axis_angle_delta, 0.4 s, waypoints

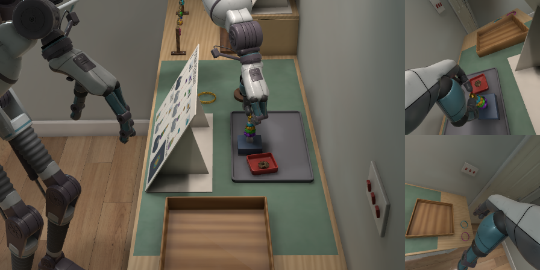R 729 -329 420, 0 0 -100, 100 0 0, 119, tips 21 -14 152, 30 130 154, 6 130 155. L 790 264 114, -1 0 -100, -79 62 1, 8, tips 23 -38 133, 26 -78 136, 9 -54 93. Base. Camera 1518 -1173 1150, -44 70 -56, 85 52 -2

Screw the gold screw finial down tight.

right position: 0.0 0.0 0.0; thumb: 0.0 0.0 0.0
left position: -0.1 0.0 0.1; rotation: 0.01 -0.02 1.00 27.2; gripper: 0.7; thumb: 0.0 -0.1 0.0; index: 0.0 0.0 0.0; middle: 0.0 0.0 0.0
base: 0.0 0.0 0.0
